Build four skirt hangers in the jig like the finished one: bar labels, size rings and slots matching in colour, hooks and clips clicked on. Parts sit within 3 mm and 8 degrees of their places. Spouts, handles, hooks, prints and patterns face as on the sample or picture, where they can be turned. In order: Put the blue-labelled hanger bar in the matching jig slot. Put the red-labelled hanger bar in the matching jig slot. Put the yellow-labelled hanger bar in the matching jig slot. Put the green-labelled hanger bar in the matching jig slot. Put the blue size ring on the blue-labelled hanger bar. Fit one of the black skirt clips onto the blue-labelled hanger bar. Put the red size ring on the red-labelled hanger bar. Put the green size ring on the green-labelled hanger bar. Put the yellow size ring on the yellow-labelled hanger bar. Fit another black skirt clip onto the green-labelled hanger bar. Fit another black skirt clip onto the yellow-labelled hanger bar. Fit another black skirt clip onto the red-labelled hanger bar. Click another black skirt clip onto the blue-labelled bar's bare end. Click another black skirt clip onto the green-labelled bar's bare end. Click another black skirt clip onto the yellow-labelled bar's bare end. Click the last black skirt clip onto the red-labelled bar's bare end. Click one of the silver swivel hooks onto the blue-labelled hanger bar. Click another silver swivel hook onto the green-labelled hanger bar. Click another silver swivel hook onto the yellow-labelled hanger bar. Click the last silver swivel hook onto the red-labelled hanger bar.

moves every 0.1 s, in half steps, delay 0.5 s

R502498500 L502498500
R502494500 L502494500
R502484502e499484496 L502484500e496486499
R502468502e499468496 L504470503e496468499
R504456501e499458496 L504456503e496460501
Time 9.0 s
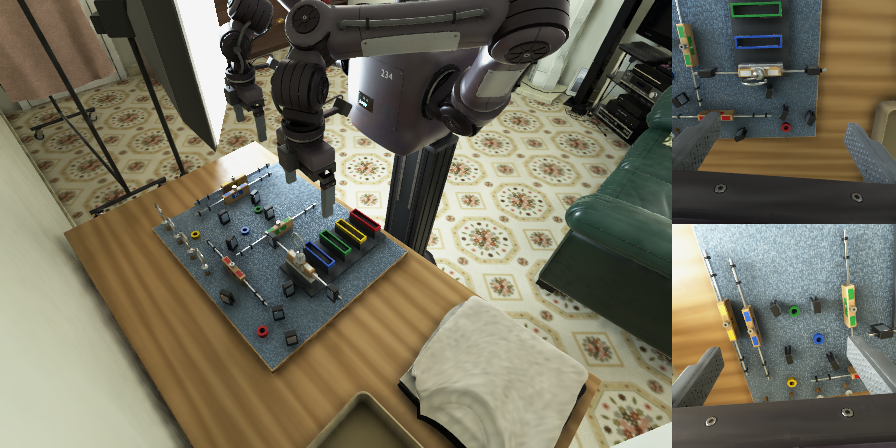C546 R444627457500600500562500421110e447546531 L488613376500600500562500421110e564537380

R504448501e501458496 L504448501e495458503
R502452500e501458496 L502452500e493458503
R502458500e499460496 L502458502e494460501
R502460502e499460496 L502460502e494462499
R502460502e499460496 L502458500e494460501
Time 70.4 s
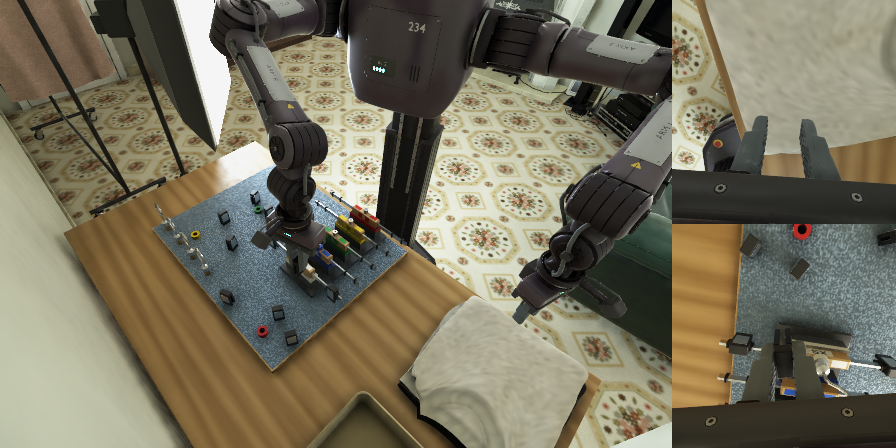C546 R481653366499600498412500548014e455556432 L593656338500600500412500452028e643560386

R529504506498462500500
R527506508498464500500
R527510510496464499500e516492493
R528514512496464499500e516492493
R530516514498464500500e514502493
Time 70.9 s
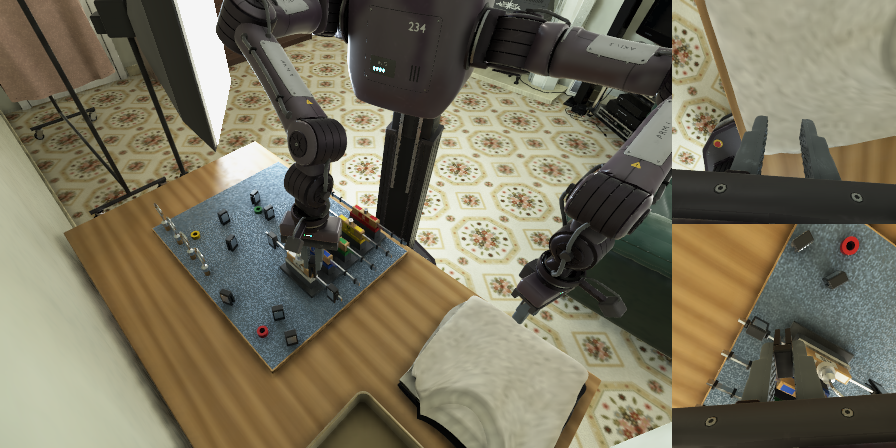C546 R490652364499600495401500514014e459553430 L593656338500600500412500452028e643560386

R527516516498464500500
R526518520498464500500
R526522522496462499500
R527526526498462500500
R527526528498464498500
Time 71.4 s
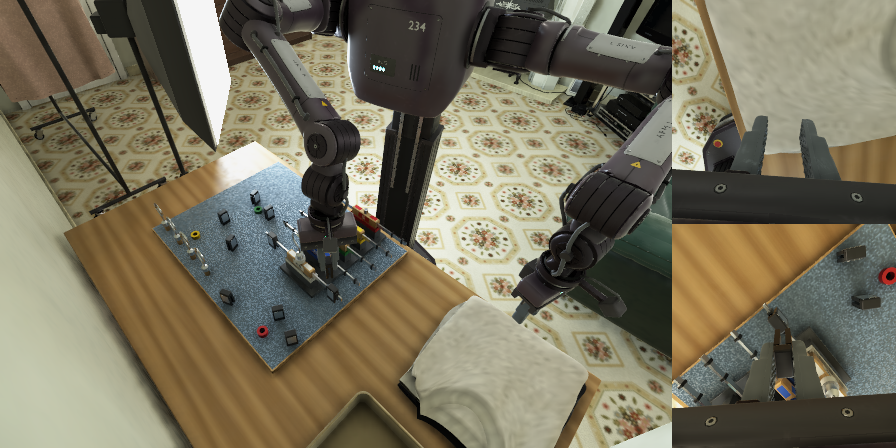C546 R499656366502600493403500475014e463551429 L593656338500600500412500452028e643560386

R525528528498468498500
R519528525498474498500
R512524519498482500500
R506516511498488500500
R503508507
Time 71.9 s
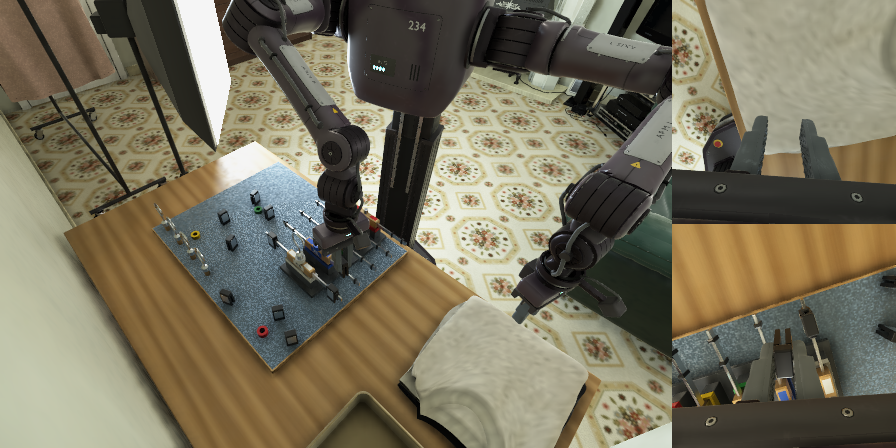C546 R506662372505600492419500442014e464552428 L593656338500600500412500452028e643560386

hold
hold
hold
R500502502
R500506502
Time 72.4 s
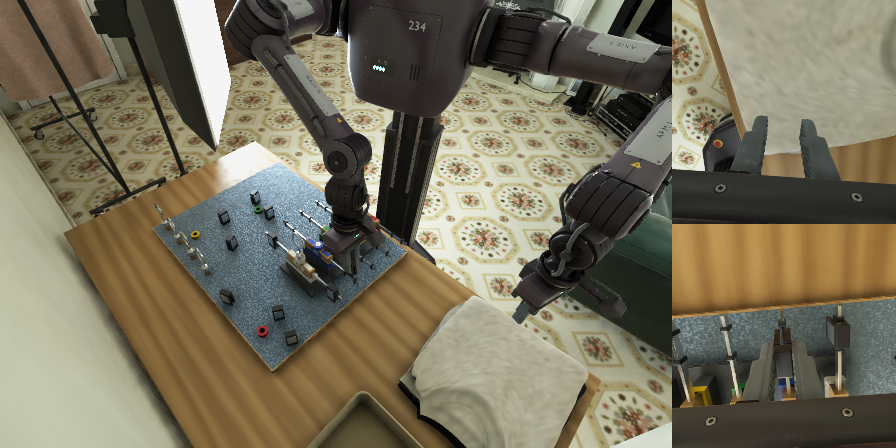C546 R510668376507599492429500429014e464554427 L593656338500600500412500452028e642560386

R500508502
R499506504
R497502505
R494500507500500502500
R495502505503500505500
R500504502507500506500
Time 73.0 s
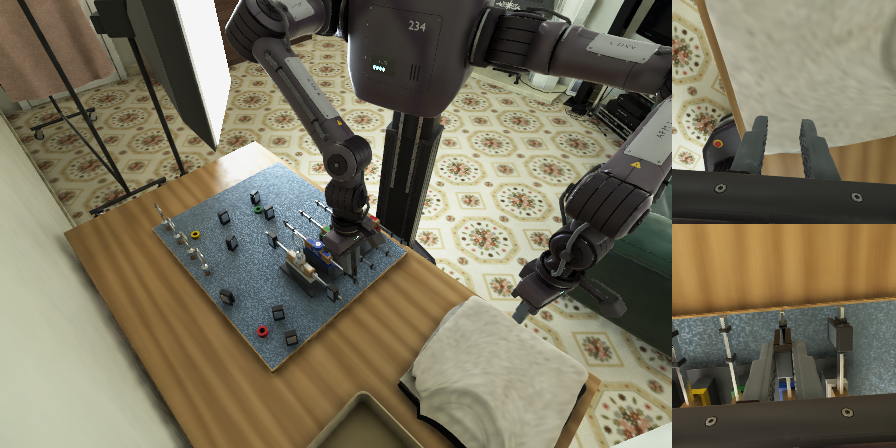C546 R510670375507599492429500430014e465556427 L593656338500600500412500452028e643560386

R502506500509500508500
R502504500507500508500
R502502500503500505500e516514493
hold
R499498504500500500500
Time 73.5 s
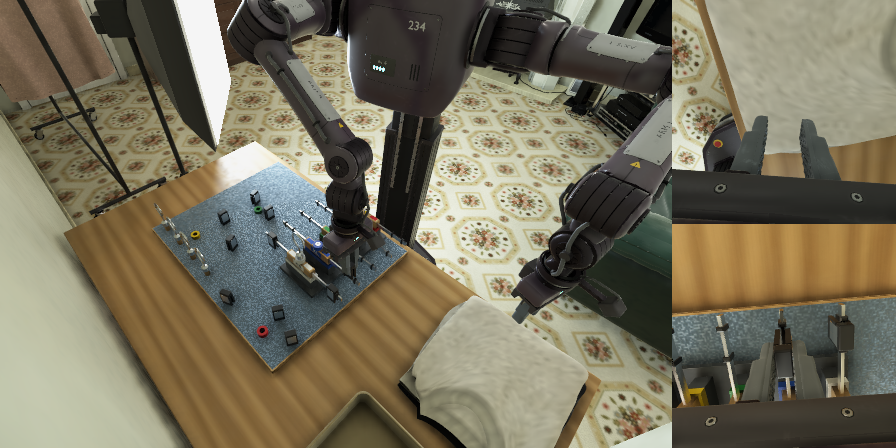C546 R509671376505600495429500430014e467556426 L593656338500600500412500452028e643560386

hold
hold
hold
R500510502502500502500
R500522502e511532494
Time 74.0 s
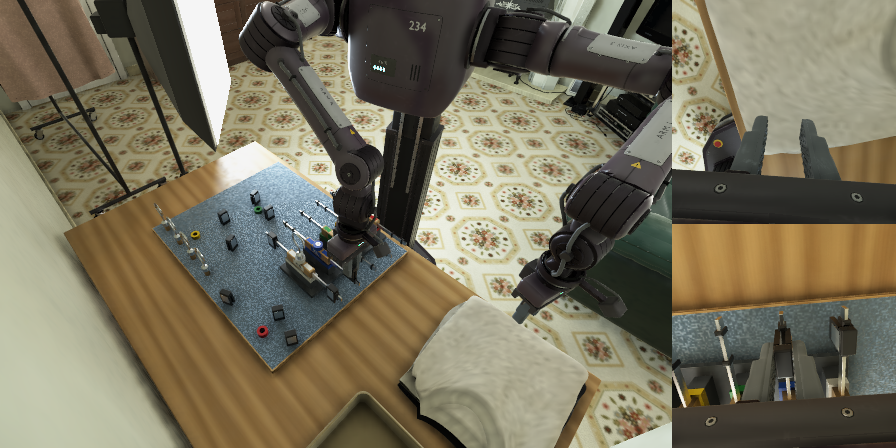C546 R510672375501600498429499430014e470558425 L593656338500600500412500452028e643560386

R500526502e503538496
R497526504e498536498
R499518504500500500500e500532498
R501508504500500500512e500524498
hold
hold
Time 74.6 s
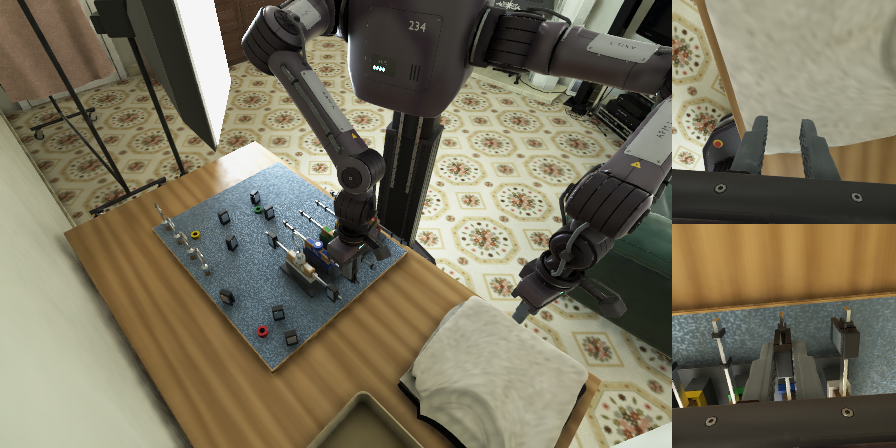C546 R510675375500600499429499430014e471563424 L593656338500600500412500452028e643560386

hold
hold
hold
R498488502
R498476502500500500513
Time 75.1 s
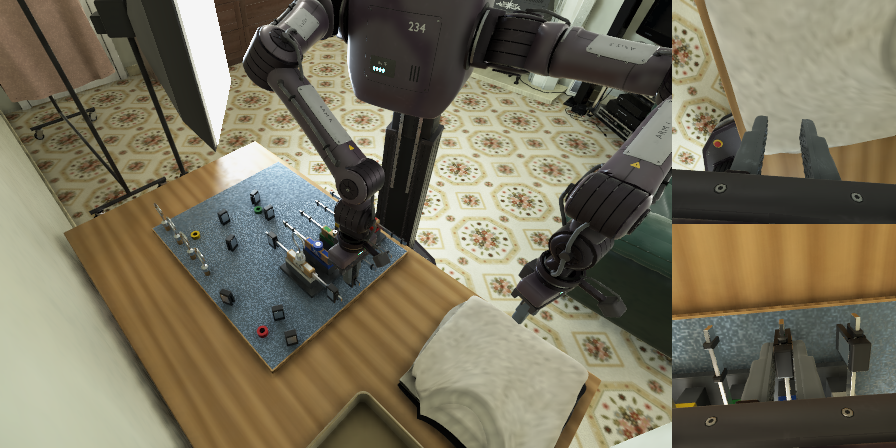C546 R510679375500600499429499429021e470567424 L593656338500600500412500452028e643560386

R492458500500502500500
R478442495500504500500
R452442484500510500500
R427452477500516500500
R412466473500520500500
R405480476500520500500
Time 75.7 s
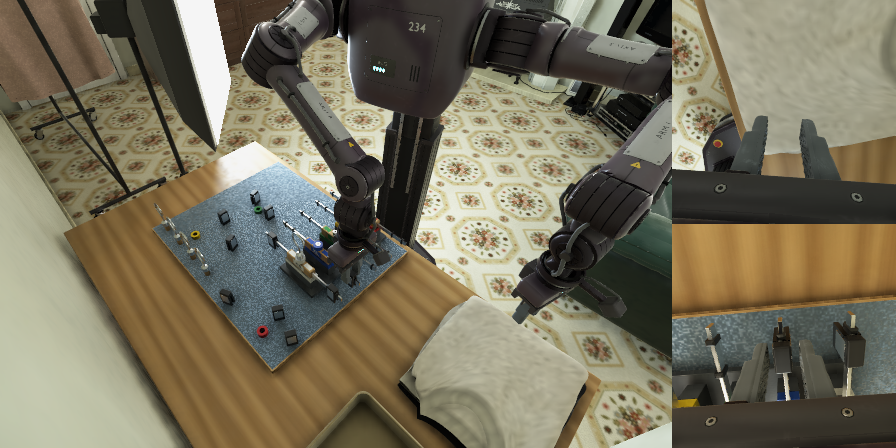C546 R510675375500600500429499430026e469564425 L593656338500600500412500452028e643560386

R402490481500522500500
R400498487500522500500
R399504493500522500500
R398506497500522500500
R399510505500522500500
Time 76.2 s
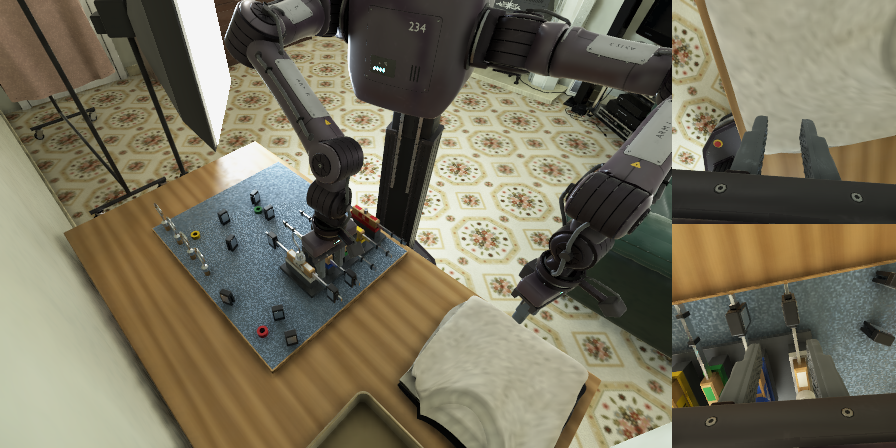C546 R495663370499600500421499438039e462558428 L593656338500600500412500452028e643560386

R399512512500522500500
R402516518500522500500
R403518523498520500500e472528519
R406520529498520500500e471532521
R409524534500520500500e480528516 Le493498494
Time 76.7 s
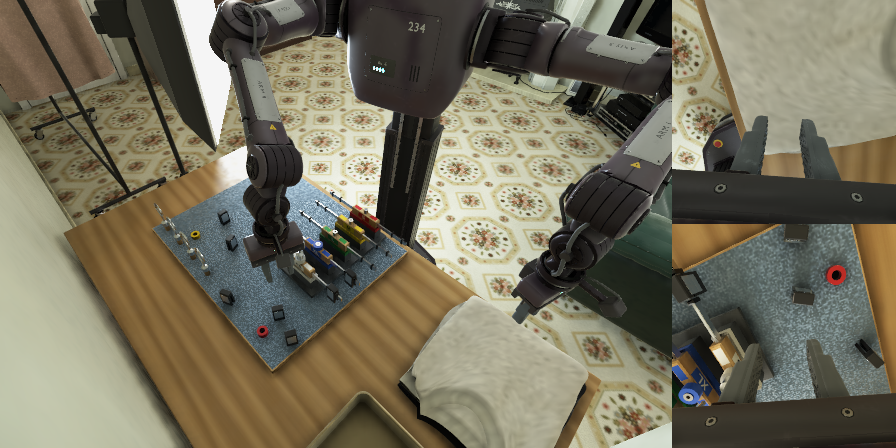C546 R464663366500600500409500458039e452560433 L593656338500600500412500452028e643560386

R422526533500518500500
R437522528500514502500
R461516518500508502500
R479514512500504500500
R492508509
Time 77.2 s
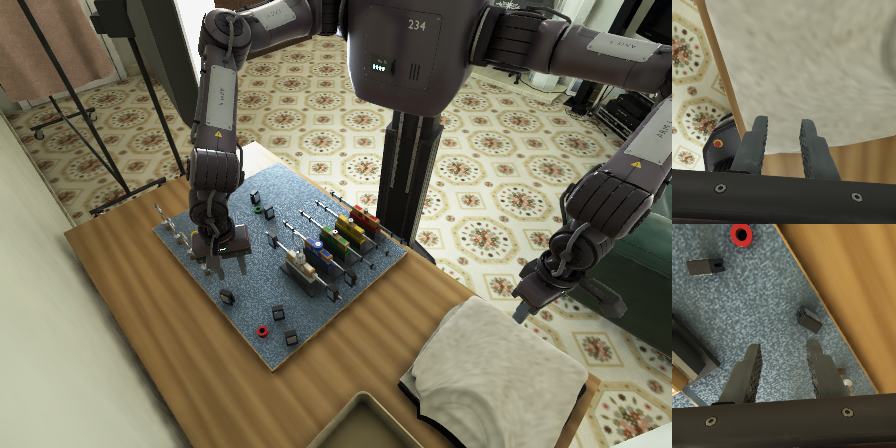C546 R439668370500600500403500476039e444565439 L593656338500600500412500452028e642559386

hold
hold
hold
hold
hold
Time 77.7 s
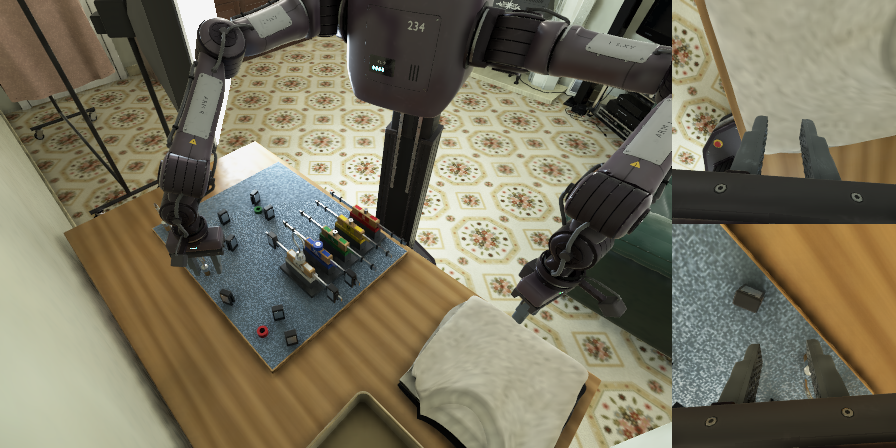C546 R424674376500600500401500487039e441570442 L593656338500600500412500452028e643560386

R501498504
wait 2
B500500501
B500500510
B500500526
B499499543
B499499555
B499499559
B499499557
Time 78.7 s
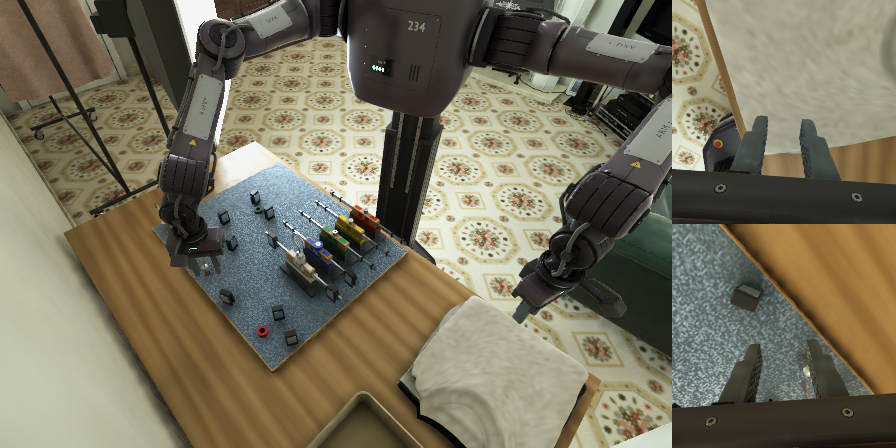C546 R425674376500600500401500487039e441570442 L594656338500600500413500451028e643560387

B499499548
B500500533
B500500515
hold
hold
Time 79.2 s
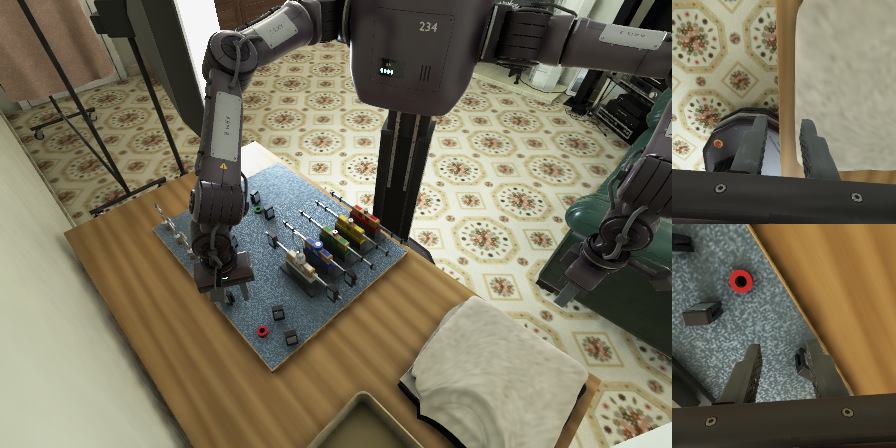C546 R450674352500600500406500466039e452570420 L623656351500600500425500434028e661560409

hold
hold
hold
hold
hold
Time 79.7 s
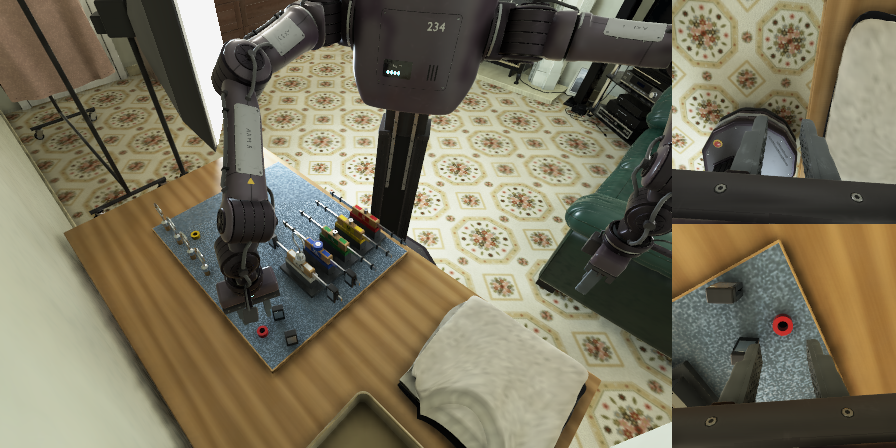C546 R458675346500600500408500461039e456570414 L631656356500600500429500430028e665560416

hold
R499512504
R501528504e517534495
R503542505e524546495
R501552504
R500554502
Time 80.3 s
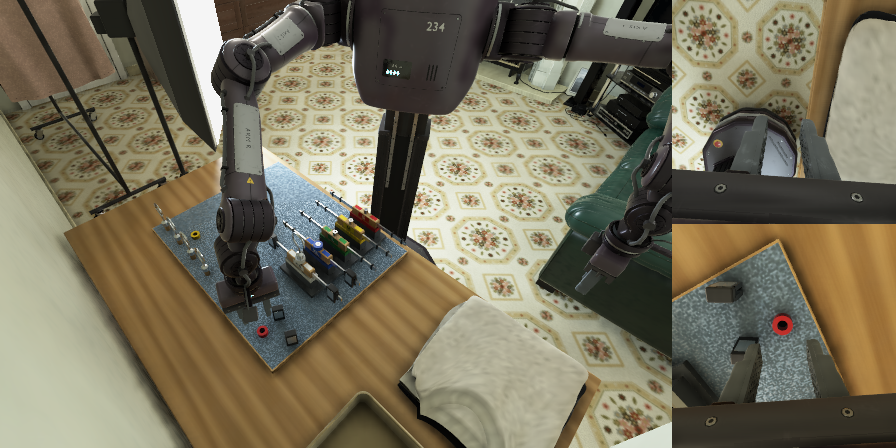C546 R458674347500600500408500461039e456570414 L631656356500600500429500430028e665560416

R499548504
R499534504
R499522504
hold
R501500506
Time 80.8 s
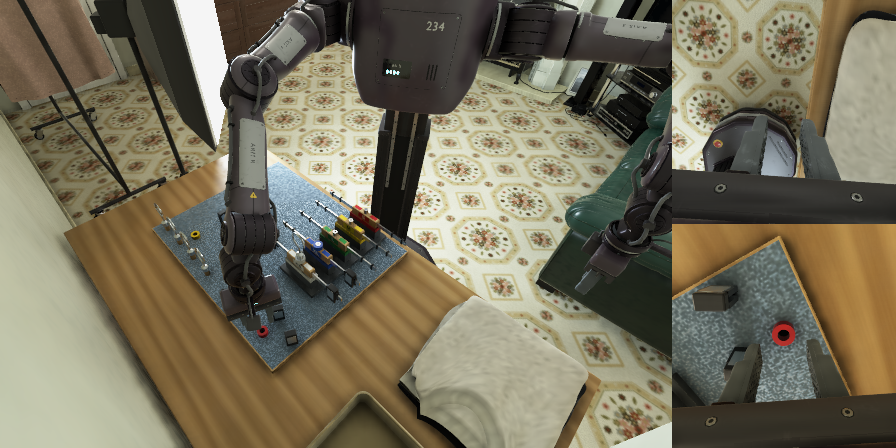C546 R458685347500600500408500461039e462580413 L631656356500600500429500430028e665560416

hold
R499498506498502500461
hold
R499498506500500500500
hold
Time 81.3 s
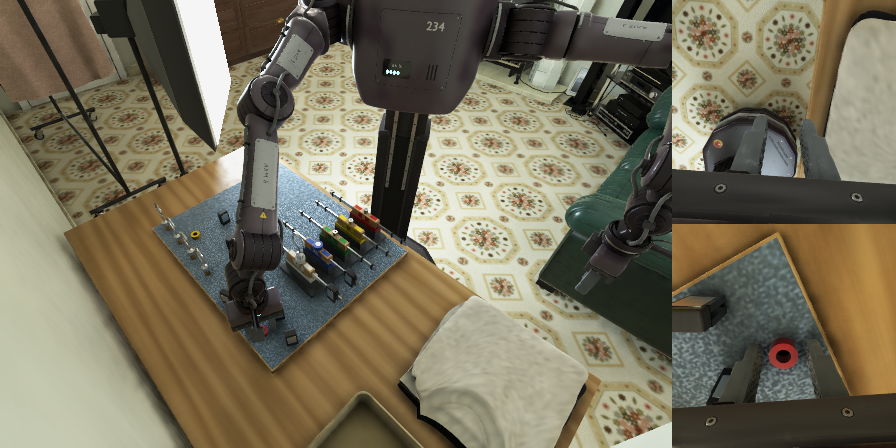C546 R458692346500600500408500461039e466585413 L631656356500600500429500430028e665560416

hold
hold
hold
hold
hold
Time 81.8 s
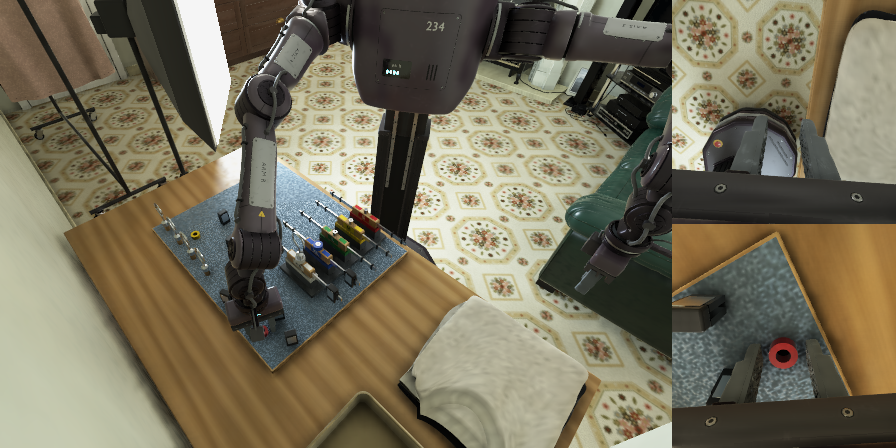C546 R458692346500600500408500461031e465585413 L631656356500600500429500430028e665560416

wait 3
R499488506
R500474508
R502450509
R508428510
R519412518498498498500
R533408527498496498500
R547414537498494498500
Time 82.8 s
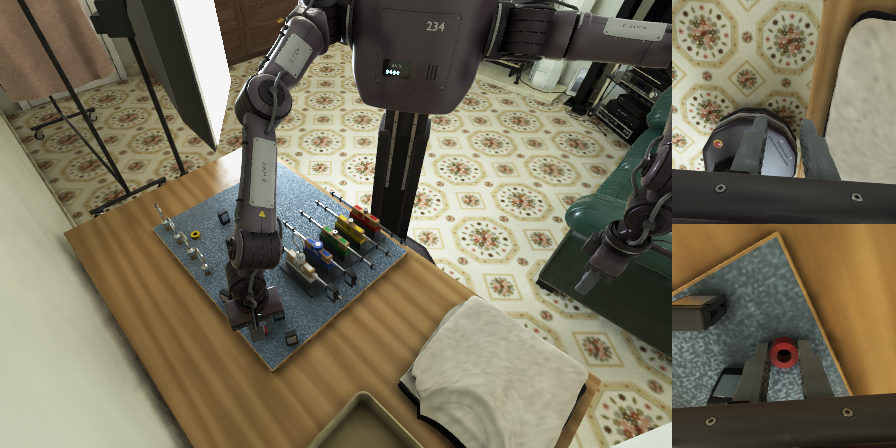C546 R458691347500600500408500461024e463582413 L631656356500600500429500430028e665560416

R560426545498492498500
R569440553496490497500
R573454560496490497500
R574466567496490497500
R573476572495490497500
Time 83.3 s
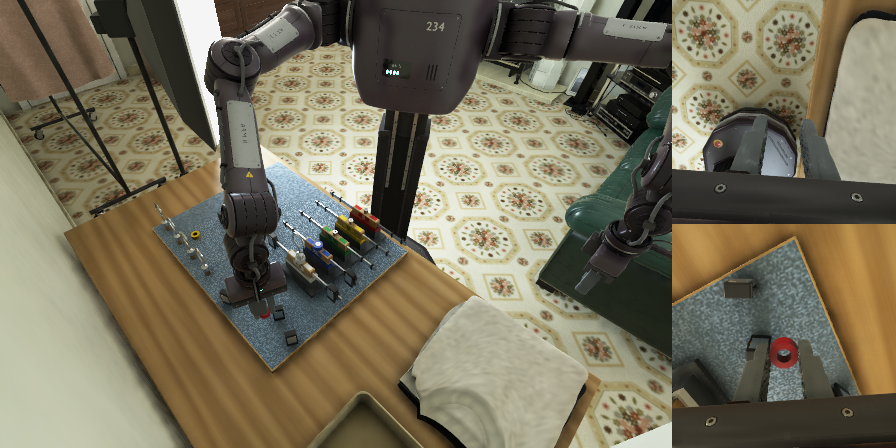C546 R464670351501600498409500459024e448565419 L631656356500600500429500430028e665560416

R572486576495488497500e487492514
R571492580497488495500e492496509
R568498584497490495500e492504507
R562506587495490495500e495508505
R557510588495488495500
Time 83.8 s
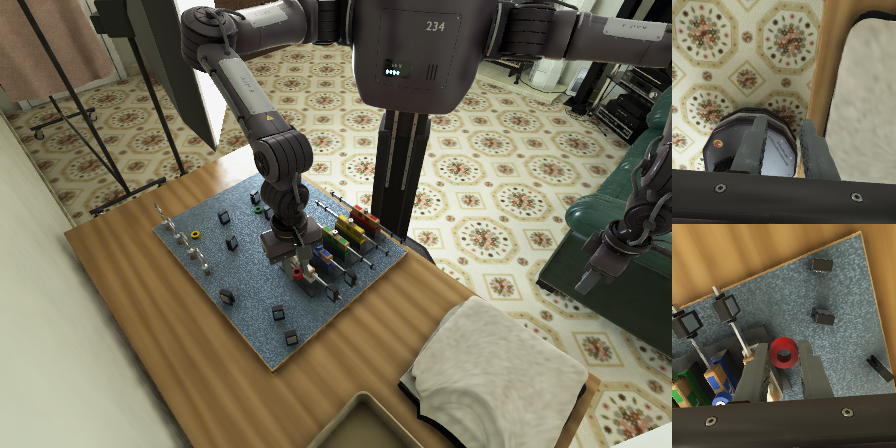C546 R482656365503600495412500452024e441559425 L631656356500600500429500430028e665560416

R554514591495488495500
R550516592495490497500
R546520593496490497500
R542526593497488495500e511524486
R538528594497488495500e513528484
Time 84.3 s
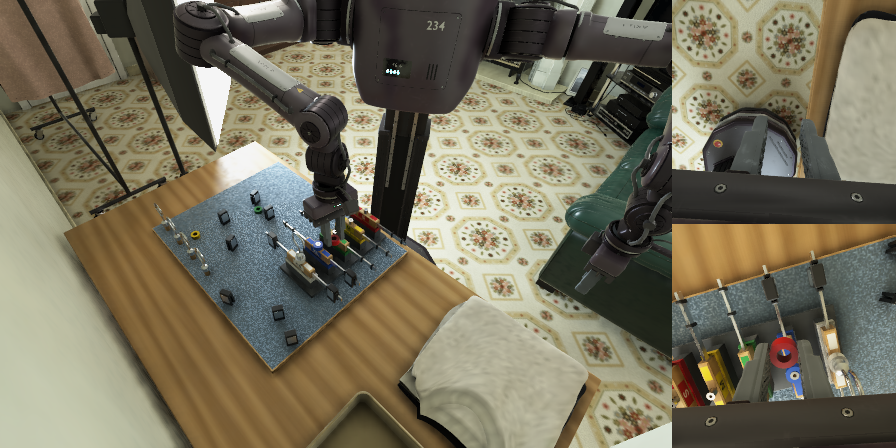C546 R501655387507599490418500443024e438558429 L631656356500600500429500430028e665560415

R529528584497492495500e518532483
R522528570496494497500e517534485 Le497496495
R514524548498496498500
R507518526498496500500
R501512513500498500500
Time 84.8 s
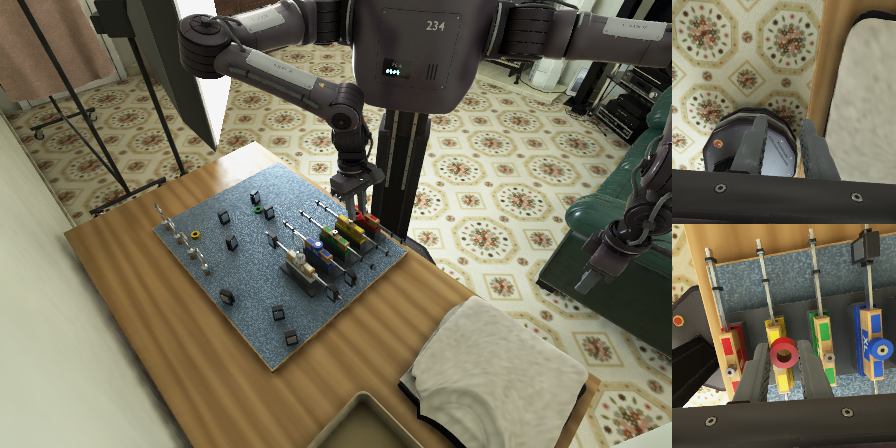C546 R515661412512598486425500434024e439564427 L631656356500600500429500430028e665560415

hold
hold
hold
hold
hold
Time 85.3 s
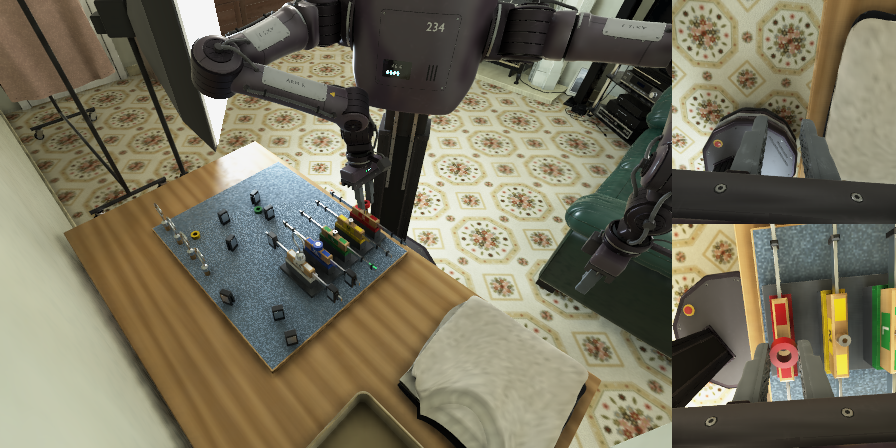C546 R521668428515598485429500430024e443572424 L631656356500600500429500430028e665560415

R498500500
hold
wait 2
R498506502
R498512502
R497512504498500500500
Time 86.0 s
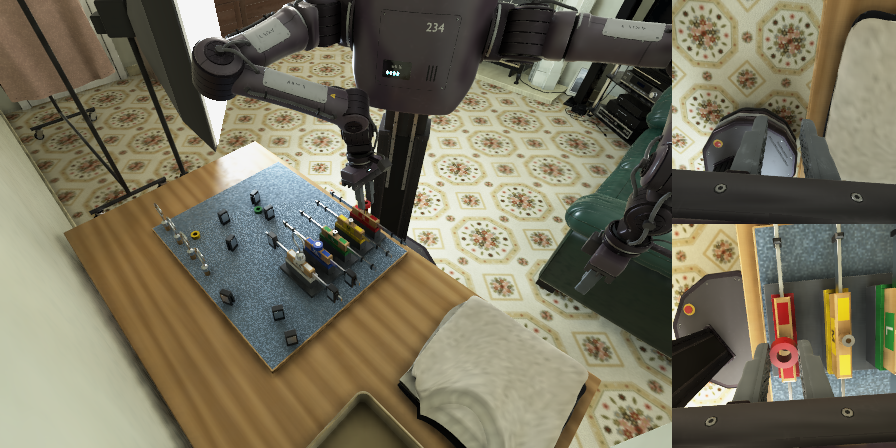C546 R521668428515598485429500430024e443572424 L631656356500600500429500430028e665560415

R499508504
R502504500
R505502497
R503504496
R500504500502500500500
